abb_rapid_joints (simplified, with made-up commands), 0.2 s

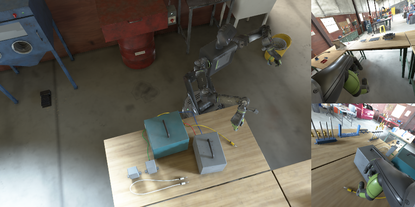R joints 98 35 -85 72 52 -102 114, 643 -316 288, 30 5 -95, 18 -98 0, 16, tips 17 25 106, 17 68 108, 7 44 74, -10 40 66, -21 39 60. L joints 24 86 7 140 69 -78 75, 401 300 337, 34 -24 -91, -91 -33 -26, 15, tips 17 -26 107, 17 -68 108, 6 -43 75, -10 -40 67, -21 -39 59. Torso joints 475. Base. Camera 989 -1204 2040, -45 24 -86, 56 82 -6
T_ROB_R: MoveAbsJ [97.8,35.2,-84.5,71.9,51.6,-101.6,114.2], v10, fine, tool0;
T_ROB_R: g_MoveTo 15.8;
T_ROB_R: Set_thumb [17.3,25.4,106.1];
T_ROB_R: Set_index [17.0,68.4,107.9];
T_ROB_R: Set_middle [6.6,44.0,73.8];
T_ROB_R: Set_ring [-10.0,40.1,66.3];
T_ROB_R: Set_little [-21.1,39.0,59.6];
T_ROB_L: MoveAbsJ [24.4,85.7,7.5,140.1,69.1,-78.1,74.8], v10, fine, tool0;
T_ROB_L: g_MoveTo 15.1;
T_ROB_L: Set_thumb [17.3,-25.8,106.5];
T_ROB_L: Set_index [17.2,-68.3,107.9];
T_ROB_L: Set_middle [6.3,-43.4,74.7];
T_ROB_L: Set_ring [-10.0,-39.8,66.6];
T_ROB_L: Set_little [-21.4,-39.4,59.5];
Set_torso [474.5];
Set_base [0.0,0.0,0.0];

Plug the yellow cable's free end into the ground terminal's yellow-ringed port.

T_ROB_R: MoveAbsJ [93.1,36.5,-86.6,74.5,50.1,-97.8,118.7], v300, fine, tool0;
T_ROB_R: g_MoveTo 16.1;
T_ROB_R: Set_thumb [17.3,25.0,106.6];
T_ROB_R: Set_index [16.7,68.7,107.6];
T_ROB_R: Set_middle [6.6,44.0,73.9];
T_ROB_R: Set_ring [-10.1,40.2,66.3];
T_ROB_R: Set_little [-20.8,38.9,59.6];
T_ROB_L: MoveAbsJ [24.3,85.4,7.7,140.2,69.1,-78.4,74.7], v10, fine, tool0;
T_ROB_L: g_MoveTo 15.0;
T_ROB_L: Set_thumb [17.3,-25.9,106.5];
T_ROB_L: Set_index [17.1,-68.2,107.9];
T_ROB_L: Set_middle [6.3,-43.3,74.7];
T_ROB_L: Set_ring [-10.0,-39.8,66.5];
T_ROB_L: Set_little [-21.1,-39.4,59.2];
